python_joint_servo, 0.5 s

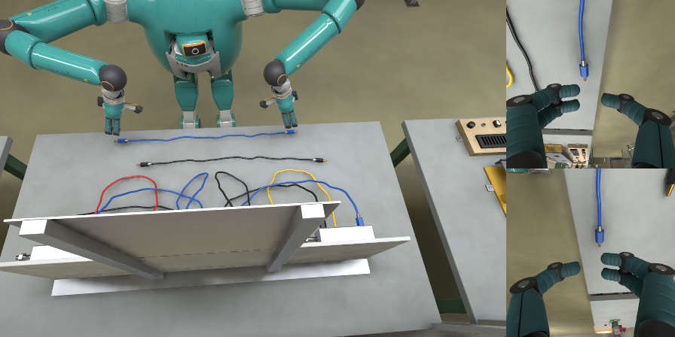R joints 102 73 -79 124 89 -100 74, 408 -267 81, 1 -34 -94, 100 -1 1, 27, tips 0 -22 130, 12 21 131, -12 22 131. L joints 129 85 -118 125 90 -82 60, 404 349 78, 0 34 -94, -100 1 0, 27, tips 0 22 130, 12 -22 131, -12 -22 131. Torso joints 437. Base. Camera 1009 143 931, -43 6 -90, 7 100 3
right.servo_j([1.778, 1.276, -1.381, 2.164, 1.553, -1.740, 1.286])
right.gripper.move(0.027)
right.move_thumb(0.000, -0.022, 0.130)
right.move_index(0.012, 0.021, 0.131)
right.move_middle(-0.012, 0.022, 0.131)
left.servo_j([2.249, 1.480, -2.052, 2.178, 1.568, -1.427, 1.049])
left.gripper.move(0.027)
left.move_thumb(0.000, 0.022, 0.130)
left.move_index(0.012, -0.022, 0.131)
left.move_middle(-0.012, -0.022, 0.131)
torso.move(0.437)
base.move(0.000, 0.000, 0.000)

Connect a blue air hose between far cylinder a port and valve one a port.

right.servo_j([1.758, 1.252, -1.393, 2.126, 1.522, -1.724, 1.271])
right.move_middle(-0.012, 0.022, 0.130)
left.servo_j([2.214, 1.453, -2.055, 2.138, 1.553, -1.400, 1.048])
left.move_thumb(0.000, 0.023, 0.130)
left.move_middle(-0.012, -0.022, 0.130)
